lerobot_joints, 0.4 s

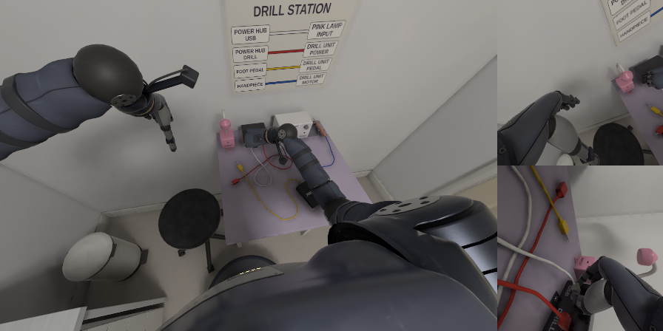R joints 16 22 -7 93 -127 59 86, 617 -230 48, 70 -11 -71, 15 99 0, 7, tips 16 32 124, 15 64 126, 6 45 63, -10 43 56, -23 42 51. L joints 93 29 -77 115 61 -98 81, 503 49 305, 0 0 -100, -100 0 0, 96, tips 15 12 123, 21 -106 124, 4 -106 125, -13 -107 122, -28 -104 102. Torso joints 733. Camera 118 -26 614, 54 -21 -81, -36 -93 0
{"right_j1.pos": 16.3, "right_j2.pos": 22.2, "right_j3.pos": -6.9, "right_j4.pos": 93.3, "right_j5.pos": -126.8, "right_j6.pos": 58.5, "right_j7.pos": 86.5, "right_grip.pos": 8, "right_thumb_x.pos": 15.9, "right_thumb_y.pos": 32.1, "right_thumb_z.pos": 124.0, "right_index_x.pos": 15.0, "right_index_y.pos": 64.0, "right_index_z.pos": 125.9, "right_middle_x.pos": 6.3, "right_middle_y.pos": 44.9, "right_middle_z.pos": 62.8, "right_ring_x.pos": -10.0, "right_ring_y.pos": 43.0, "right_ring_z.pos": 56.1, "right_little_x.pos": -22.6, "right_little_y.pos": 41.6, "right_little_z.pos": 51.3, "left_j1.pos": 92.9, "left_j2.pos": 28.6, "left_j3.pos": -77.0, "left_j4.pos": 115.4, "left_j5.pos": 61.3, "left_j6.pos": -98.3, "left_j7.pos": 81.3, "left_grip.pos": 100, "left_thumb_x.pos": 15.1, "left_thumb_y.pos": 12.0, "left_thumb_z.pos": 123.1, "left_index_x.pos": 21.1, "left_index_y.pos": -105.7, "left_index_z.pos": 124.2, "left_middle_x.pos": 4.0, "left_middle_y.pos": -106.2, "left_middle_z.pos": 125.3, "left_ring_x.pos": -12.5, "left_ring_y.pos": -106.9, "left_ring_z.pos": 121.6, "left_little_x.pos": -28.1, "left_little_y.pos": -104.4, "left_little_z.pos": 102.2, "t1.pos": 733.4}

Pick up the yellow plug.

{"right_j1.pos": 14.2, "right_j2.pos": 23.3, "right_j3.pos": -6.4, "right_j4.pos": 99.6, "right_j5.pos": -127.1, "right_j6.pos": 61.2, "right_j7.pos": 89.5, "right_grip.pos": 24, "right_thumb_x.pos": 14.9, "right_thumb_y.pos": 20.4, "right_thumb_z.pos": 124.7, "right_index_x.pos": 14.9, "right_index_y.pos": 73.9, "right_index_z.pos": 125.0, "right_middle_x.pos": 6.3, "right_middle_y.pos": 43.7, "right_middle_z.pos": 71.6, "right_ring_x.pos": -9.9, "right_ring_y.pos": 41.4, "right_ring_z.pos": 61.9, "right_little_x.pos": -21.4, "right_little_y.pos": 40.2, "right_little_z.pos": 55.9, "left_j1.pos": 93.0, "left_j2.pos": 28.6, "left_j3.pos": -76.9, "left_j4.pos": 115.5, "left_j5.pos": 61.3, "left_j6.pos": -98.3, "left_j7.pos": 81.3, "left_grip.pos": 100, "left_thumb_x.pos": 15.1, "left_thumb_y.pos": 12.0, "left_thumb_z.pos": 123.1, "left_index_x.pos": 21.1, "left_index_y.pos": -105.7, "left_index_z.pos": 124.2, "left_middle_x.pos": 4.0, "left_middle_y.pos": -106.2, "left_middle_z.pos": 125.3, "left_ring_x.pos": -12.5, "left_ring_y.pos": -106.9, "left_ring_z.pos": 121.6, "left_little_x.pos": -28.1, "left_little_y.pos": -104.4, "left_little_z.pos": 102.2, "t1.pos": 733.4}
